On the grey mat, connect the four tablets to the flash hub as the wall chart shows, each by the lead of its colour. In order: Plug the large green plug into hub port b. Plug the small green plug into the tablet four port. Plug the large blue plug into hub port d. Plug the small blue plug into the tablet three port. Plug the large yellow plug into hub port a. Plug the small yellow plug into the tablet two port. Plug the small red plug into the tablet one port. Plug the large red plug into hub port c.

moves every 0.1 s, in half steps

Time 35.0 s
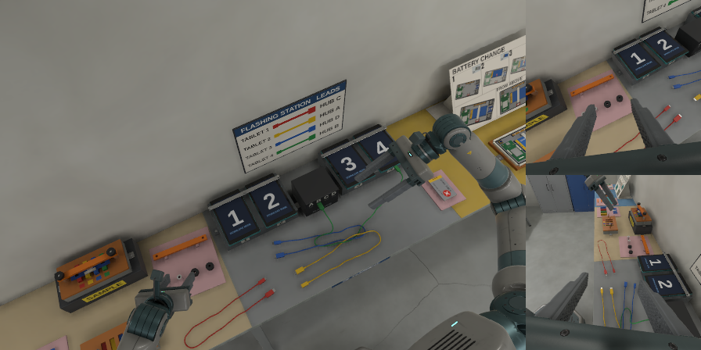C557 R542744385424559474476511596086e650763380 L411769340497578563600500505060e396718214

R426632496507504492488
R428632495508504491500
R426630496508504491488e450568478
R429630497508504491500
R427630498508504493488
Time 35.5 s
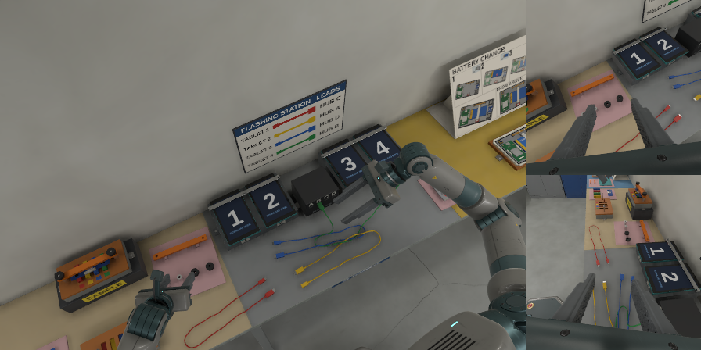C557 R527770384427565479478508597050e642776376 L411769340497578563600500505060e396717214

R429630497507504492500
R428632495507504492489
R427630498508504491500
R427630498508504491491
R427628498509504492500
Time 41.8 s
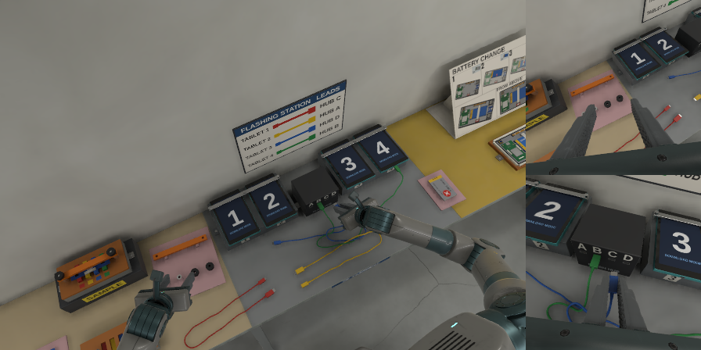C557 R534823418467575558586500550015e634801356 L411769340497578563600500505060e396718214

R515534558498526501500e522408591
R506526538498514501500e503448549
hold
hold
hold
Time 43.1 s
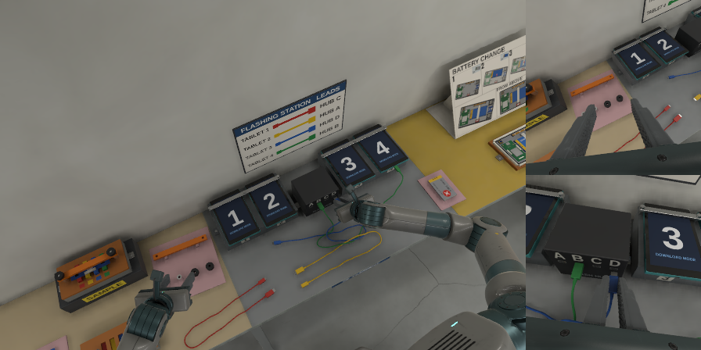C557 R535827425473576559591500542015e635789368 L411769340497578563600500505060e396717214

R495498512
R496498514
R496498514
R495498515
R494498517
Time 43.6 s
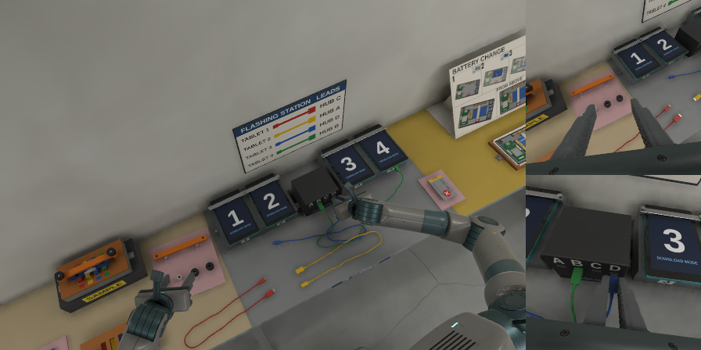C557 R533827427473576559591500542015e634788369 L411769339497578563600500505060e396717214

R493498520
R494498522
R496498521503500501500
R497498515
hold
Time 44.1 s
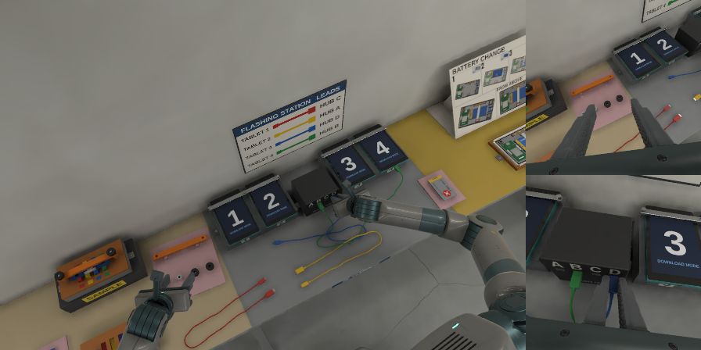C557 R533827428473577558591500542015e632788370 L411769339497578563600500505060e396717214

hold
hold
R503498505
R505498497
hold
R505498497
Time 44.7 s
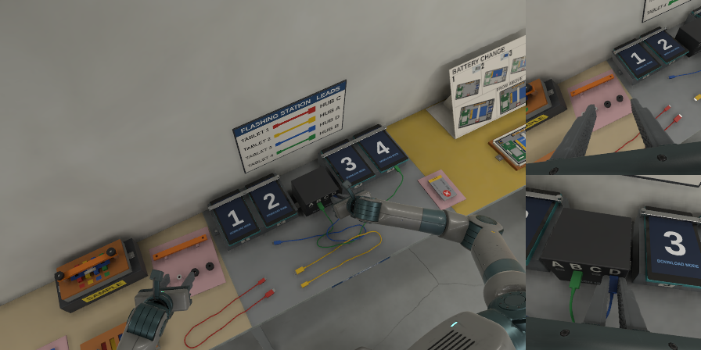C557 R533827428473576559591500542015e633788369 L411769340497578563600500505060e396717214

hold
hold
hold
R505498497500500500510
R505498497500500500507
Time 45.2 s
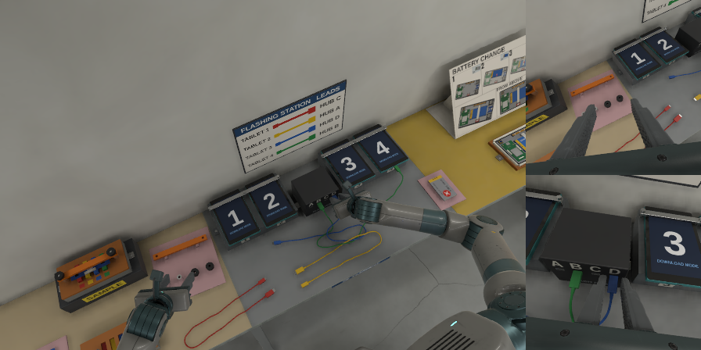C557 R533827428473576559591500542025e633788369 L411769340497578563600500505060e396717214

R504494495
R509480483
R513464470500496500500
R510450457500484500500
R502448451500470500500
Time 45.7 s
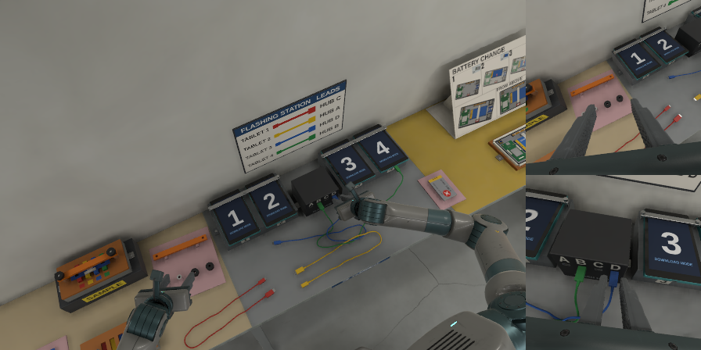C557 R534823425472576558590500544022e636787369 L411769340497578563600500505060e396717214

R483456447501458502500
R467468447501454502500
R451482452501452502500
R441490458500452500503
R435498464498452501500
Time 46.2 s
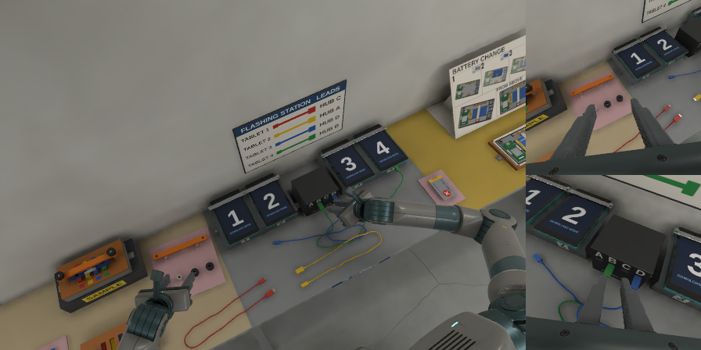C557 R526817414454576547571500571025e640783371 L411769340497578563600500505060e396717214

R433504465498450501500e488478523
R435506464499450503500e485478522
R435504464501450502500
R437506463501452502500
R436508465501452502500
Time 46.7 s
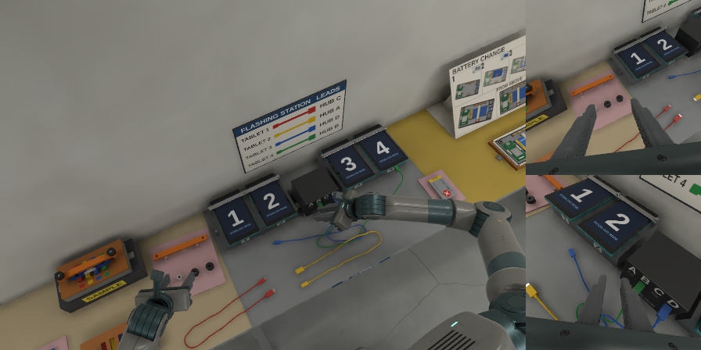C557 R513818407441575529543500590025e637779375 L411769340497578563600500505060e396718214

R438510464499452503500
R438512464499450503500
R440514463499450503500
R441516465501450502500
R444516467501454502500
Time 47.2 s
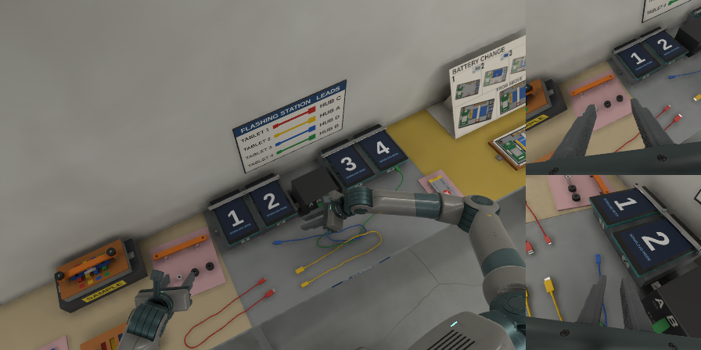C557 R501821401434575509514500599025e629776380 L411769340497578563600500505060e396718214

R447516468501456502500
R455514470499464503500
R464512474499470503500
R479508484
R489504493500490500500
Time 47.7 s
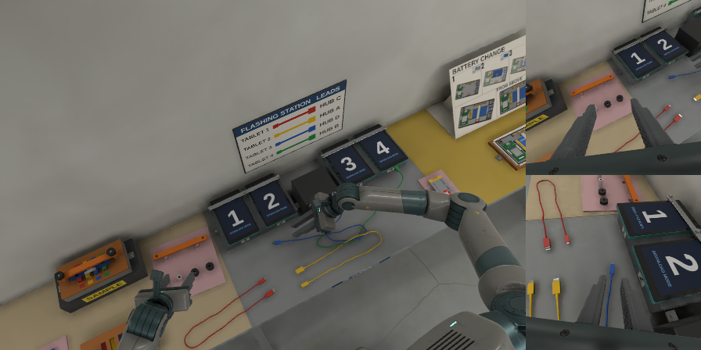C557 R492824396433574493489500599025e621775382 L411769340497578563600500505060e396718214

R498500497
hold
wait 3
R502500499
R503500498
hold
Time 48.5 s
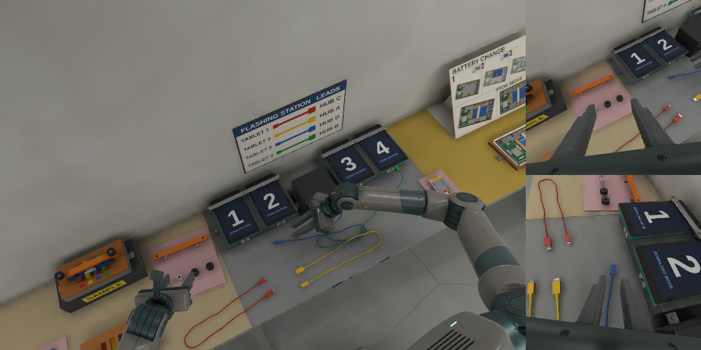C557 R492825396434574492488500599025e620775382 L411769340497578563600500505060e396718214

hold
hold
R487504498
R470510496
R448524493
R432536491
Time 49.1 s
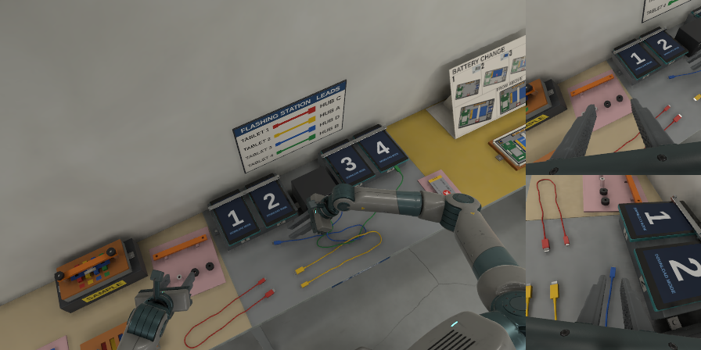C557 R489826395434574492488500599025e616776382 L411769340497578563600500505060e396718214

R432554491
R442566492
R459566493
R469558495
R482544497
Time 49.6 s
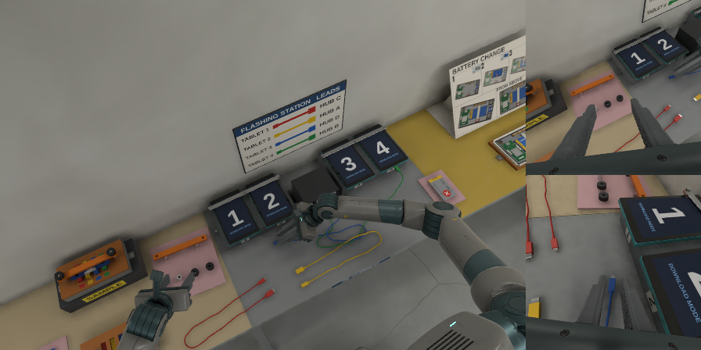C557 R477838394434574492488500599025e604781378 L411769340497578563600500505060e396718214

R489530497
R495516499
hold
hold
R502498499
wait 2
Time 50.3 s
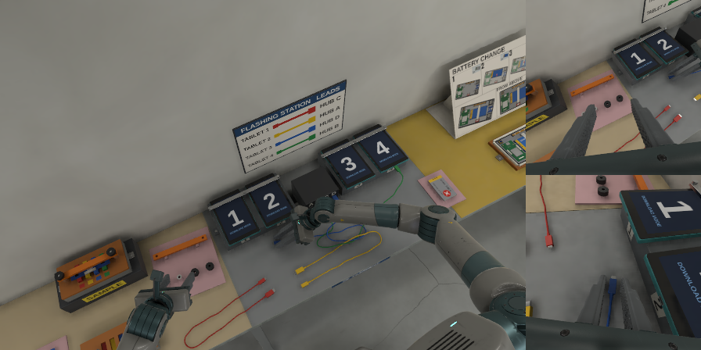C557 R475842394434574492488500599025e602783377 L411769340497578563600500505060e396718214

R502498499500500500475
hold
hold
hold
R508486498
R516466495500502500500
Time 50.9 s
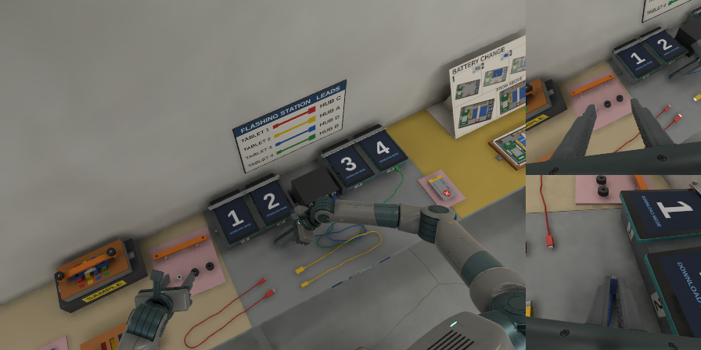C557 R475842393434574492488500599011e602783377 L411769340497578563600500505060e396718214

R530436496500510500500
R548410495500522500500
R570400497500534500500
R592404495500542500500
R612422498500544500500
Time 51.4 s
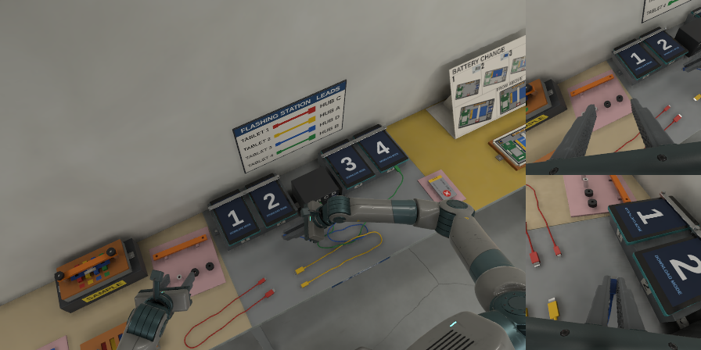C557 R487825393434575505507500600011e614780379 L411769340497578563600500504060e396718214

R626444499501546502500e613500483
R636466504501546502500
R640484511500546500500
R642494522498546501500
R641500536500546500500
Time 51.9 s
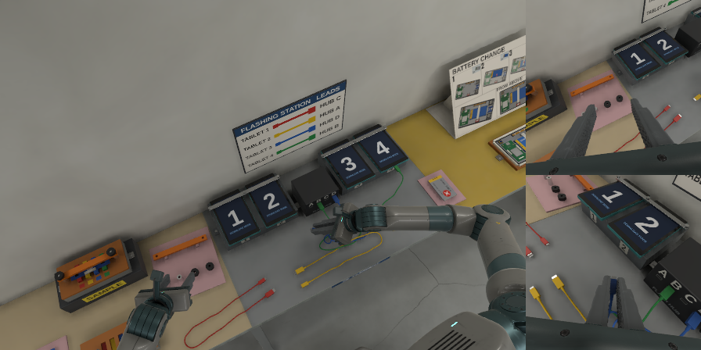C557 R513820395438574525538500593011e637781374 L411769340497578563600500504060e396718214

R637502550500546500500
R634502564500546500500e591486466
R627500577500546500500e581480472
R623500586500546500500e570476478
R620500592502546499500e558478480
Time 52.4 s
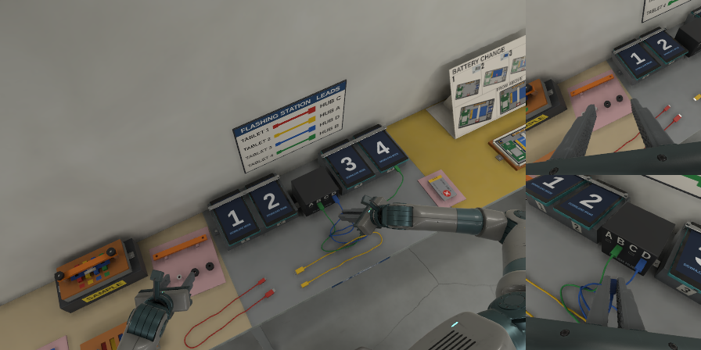C557 R539820409448574543564501576011e656778367 L411769340497578563600500505060e396718214

R618500596502546499500e550480483
R614502598502546499500e540482486
R610504603500546500500e532484488
R595514600500544500500
R567528593500540500500
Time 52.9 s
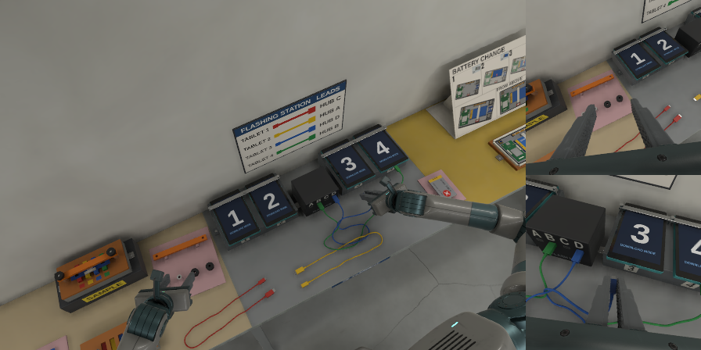C557 R559821429464574556585501553011e664775364 L411769340497578563600500505060e396718214

R538536577502532499500
R512532558502522499500
R499522538
hold
hold
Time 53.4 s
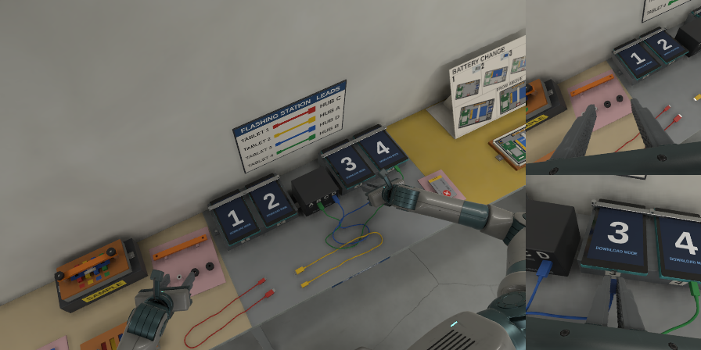C557 R562827439471574561590500543011e660779364 L411769340497578563600500505060e396718214

hold
hold
hold
hold
hold
hold
R500498500
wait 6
R500498500499500498500
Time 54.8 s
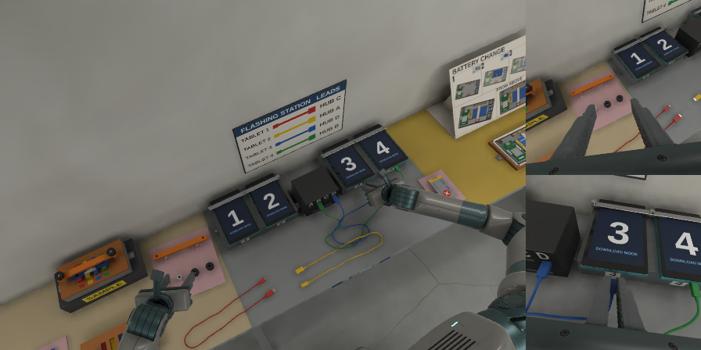C557 R561827439471574561590500543011e659779364 L411769340497578563600500505060e396718214

R499498503496502498500
R497498506494502497500
R497498511
R494498513
R496498514
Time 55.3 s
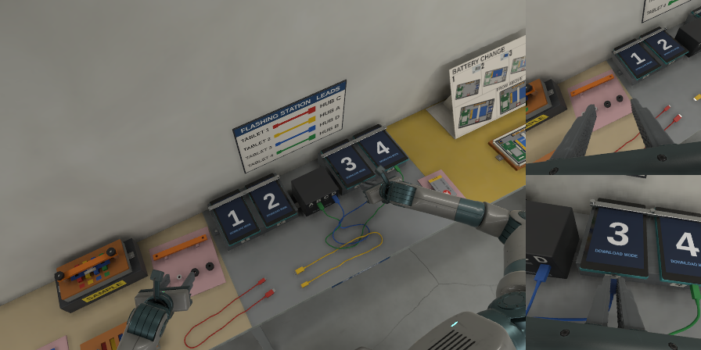C557 R561827441473576559591500542011e657778366 L411769340497578563600500505060e396718214

R495498512
R495500515
R494500517
R493500520
R493500520
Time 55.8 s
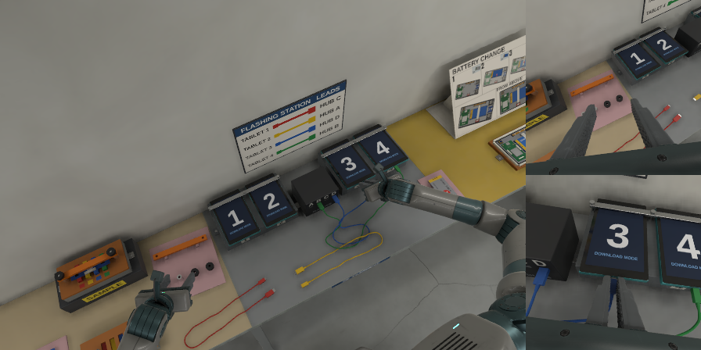C557 R560827442473577558591500542011e655778367 L412769339497578563600500505060e396718214

hold
hold
hold
R500500504
R503500498
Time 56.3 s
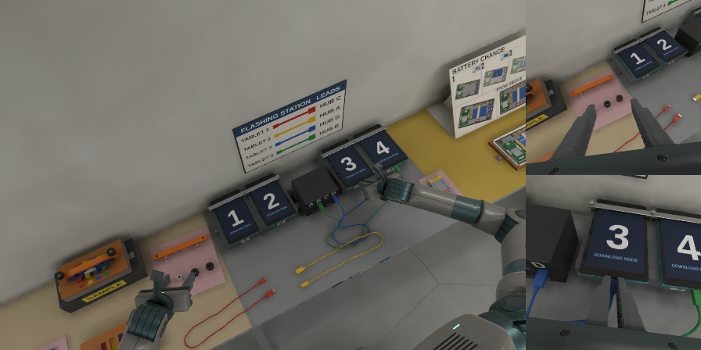C557 R560827443474577558591500542011e654778368 L411769339497578563600500505060e396718214

R504498495
hold
hold
hold
hold
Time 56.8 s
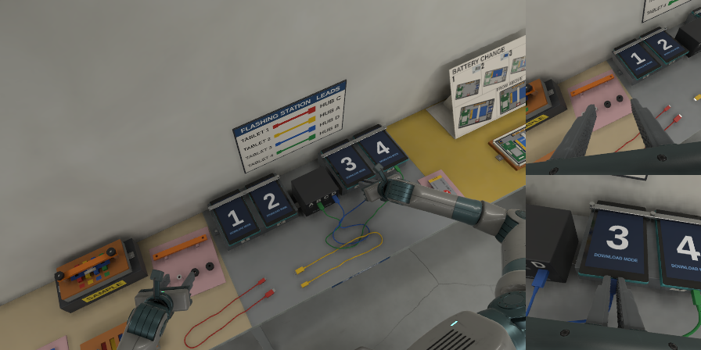C557 R560827443473576559591500542011e655779367 L411769340497578563600500505060e396718214

hold
R502498496500500500513
hold
hold
hold
R507490492
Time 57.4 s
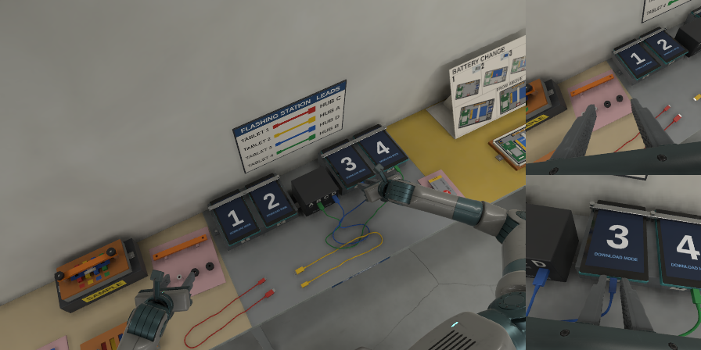C557 R560827442473576559591500542024e655779367 L411769340497578563600500505060e396718214

R512470477500498500500
R513452458500488500500
R505442441500474500500e555454499
R490448430500460500500
R473460425500452500500
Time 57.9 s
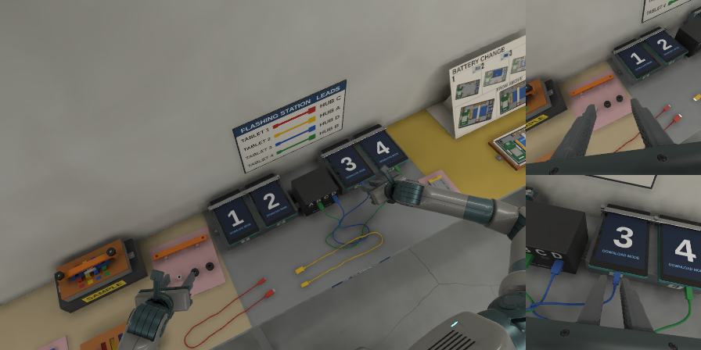C557 R561820436469576557587500548024e663773366 L411769340497578563600500505060e396718214

R456476424498450501500
R445488425498448501500
R436498426498448501500
R436502429500448500500
R435504427500448500503
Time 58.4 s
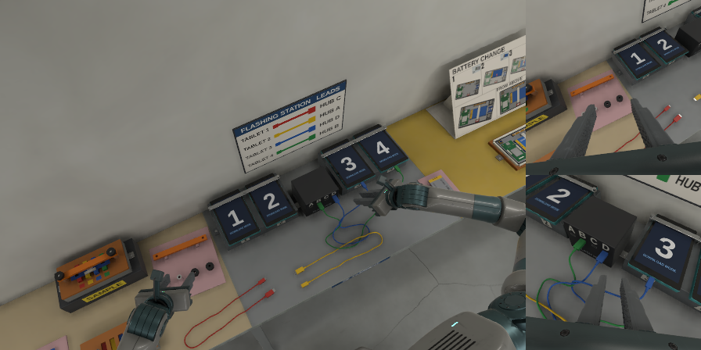C557 R550817420450576541563499577024e665769367 L411769340497578563600500505060e396718214

R436502429499448503500
R435502427498448501500
R436502429498448501500e474494522
R436502426500450500500e467494526
R437504428500450500500
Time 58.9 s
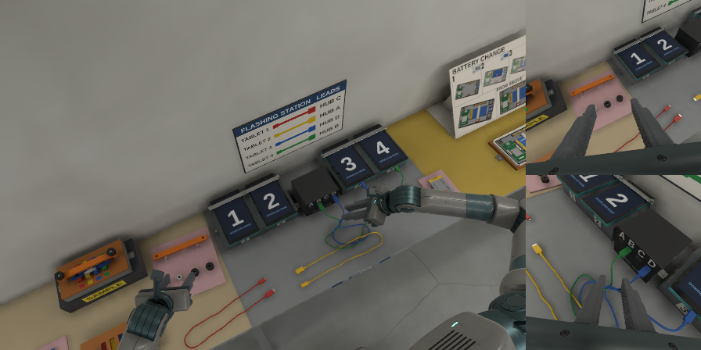C557 R537818406439576521533500595027e661768371 L411769340497578563600500505060e396718214

R439504427500450500500
R439504427498448501500
R441504426498448501500
R442506427498448501500
R442510427500448500503
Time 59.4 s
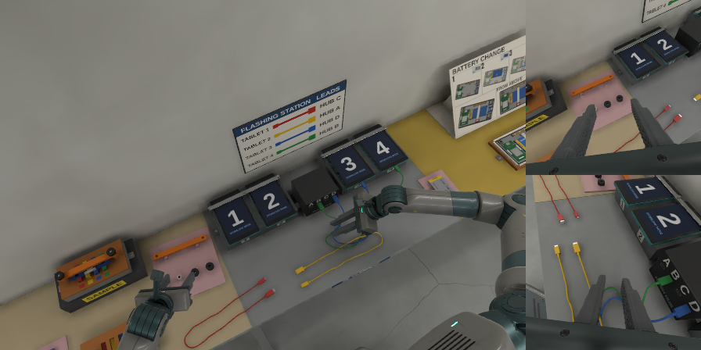C557 R525819392436577499498500600027e652769375 L411769340497578563600500505060e396718214

R442512427500448500500
R446516430500450500500
R447520432498452501500
R453520439498456501500
R460520447500464500500
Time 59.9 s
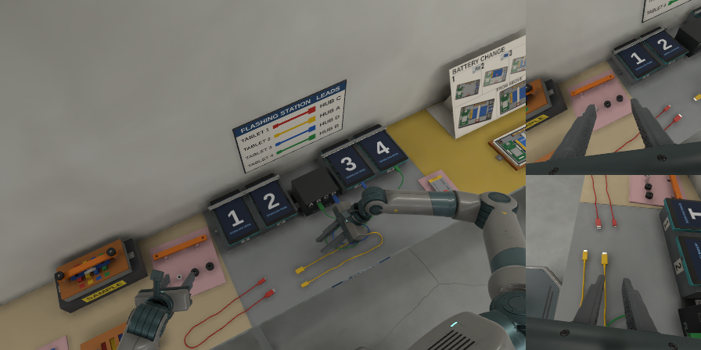C557 R514822378440576477465500594030e639772379 L411769340497578563600500505060e396718214

R474514462500474500500
R486508476
hold
hold
hold
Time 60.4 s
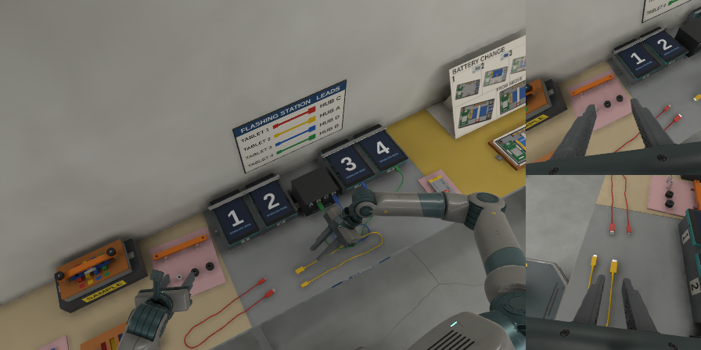C557 R510825373443576470454500589030e633773380 L411769340497578563600500505060e396718214

hold
R487504494
R471510486
R451524475
R440538468
R440554468
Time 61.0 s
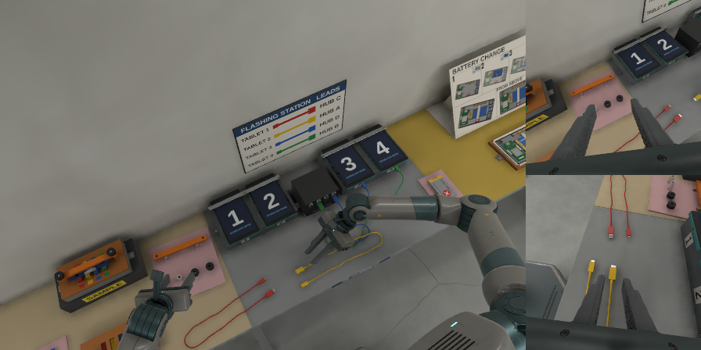C557 R504828371443576470454500589030e627776380 L411769340497578563600500505060e396718214

R449566472
R463566480501500502500
R474560483
R484546488
R489530493
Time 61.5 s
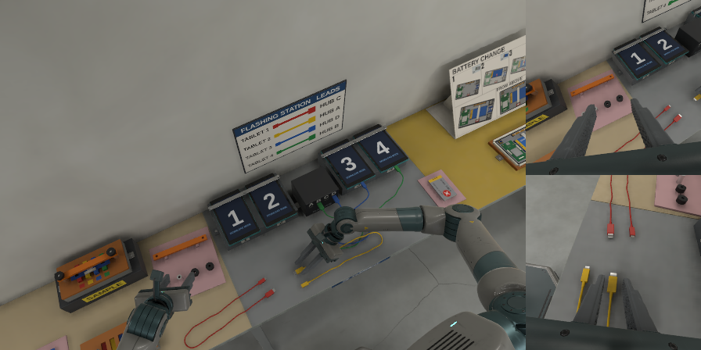C557 R496840366442576470454500589030e619783376 L411769340497578563600500505060e396718214

R495518496
R499506498
hold
hold
R502498499500500500470
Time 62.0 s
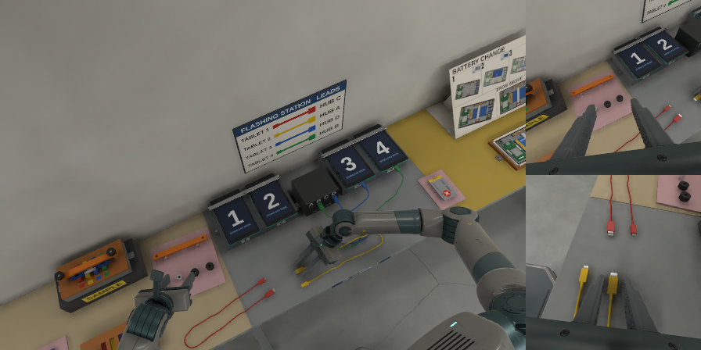C557 R495842366442576470454500589030e618785375 L411769340497578563600500505060e396718214

hold
hold
hold
R503494501
R506476506500504500500
R508454514500510500500
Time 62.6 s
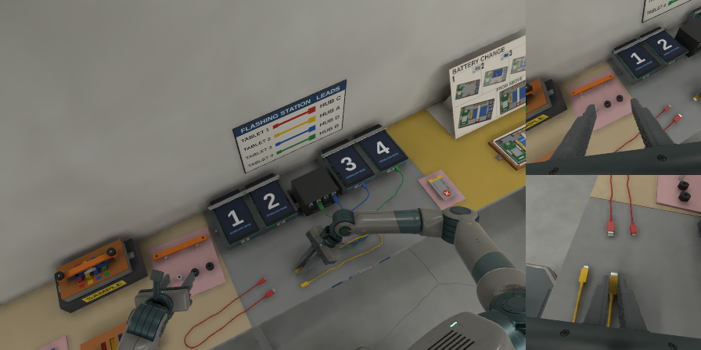C557 R495842366443576470454500589015e618784376 L411769340497578563600500505060e396718214

R510442522500522500500
R512440525500534500500
R512444528500544500500
R514446531501550502500
R515450538501552502500
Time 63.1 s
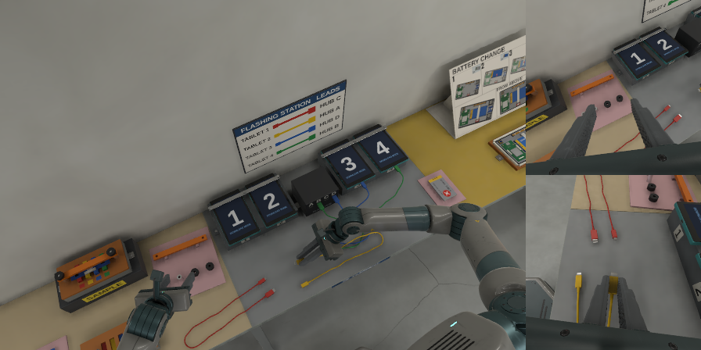C557 R497831371438577484475500597015e624782377 L411769340497578563600500505060e396718214

R519452540501552502500
R521456544500552500500e518506492
R523462547500554500500
R526468552500554500500
R529472555500554500500
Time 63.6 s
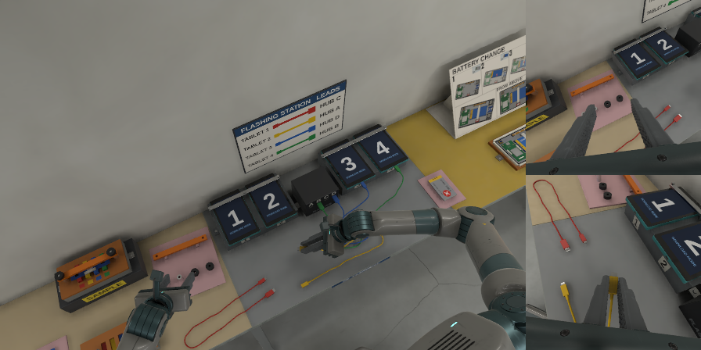C557 R500823380436576507511500599015e628784374 L411769340497578563600500505060e396718214

R530478556501552502500
R533486557501552502500
R534492559500552500500
R535496561502554499500
R535498561502554499500
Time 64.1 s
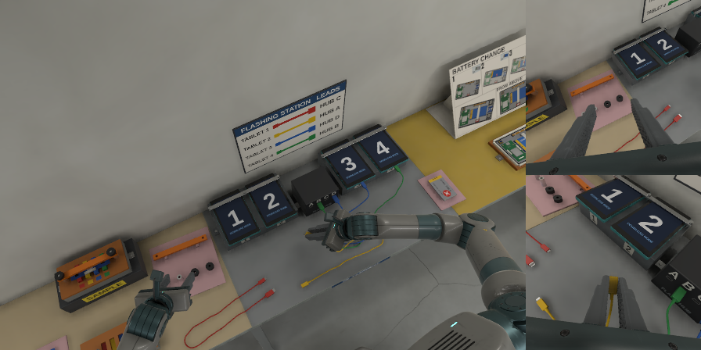C557 R506820390441576527542501591015e628788371 L411769340497578563600500505060e396718214

R534500559502552499500
R533502557500552500500
R534504559500552500500
R530510559500554500500e463520489
R525514555502552499500e465490516
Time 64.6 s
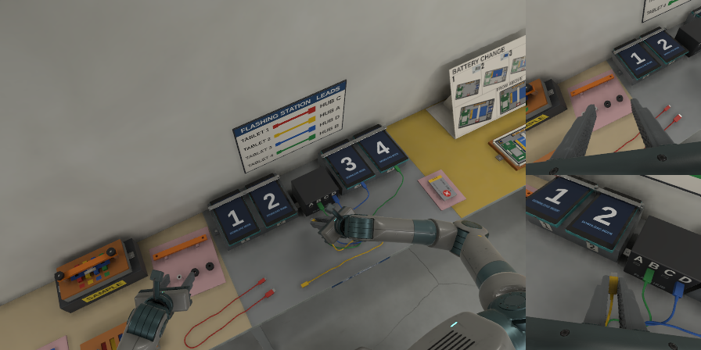C557 R512821404456577547574501567015e623793367 L411769340497578563600500505060e396718214

R516520551502550499500e466452550
R507524544502544499500e466428568
R501526541500534500500e467438556
R497522534500520500500e473462534
R497514523500510500500e483482514
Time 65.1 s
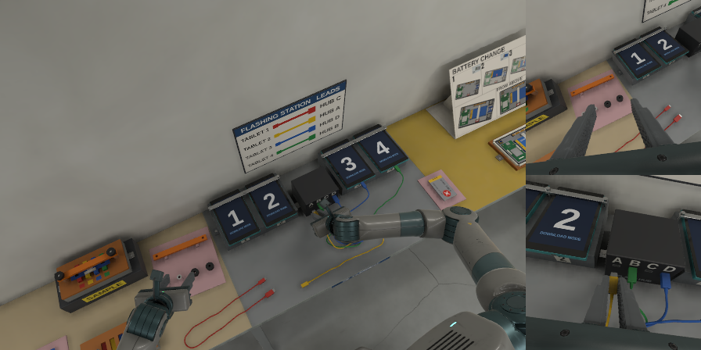C557 R513826412471576558589500545015e617784376 L411769340497578563600500505060e396718214

hold
hold
hold
hold
R501498502
R500498504498502501500
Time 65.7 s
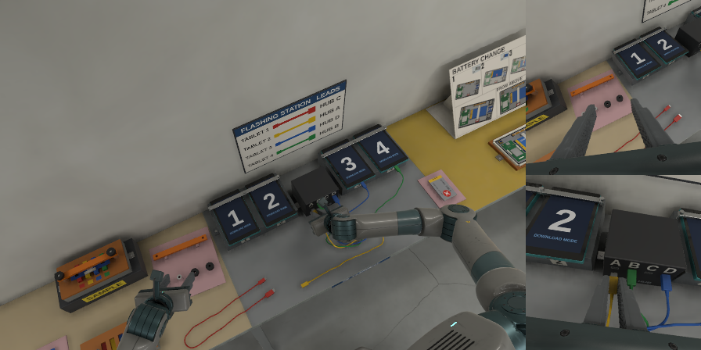C557 R513827414473576559590500543015e616783377 L411769340497578563600500505060e396718214

R498498508
R496496509
R495496512500502500500
R496498514
R496498514
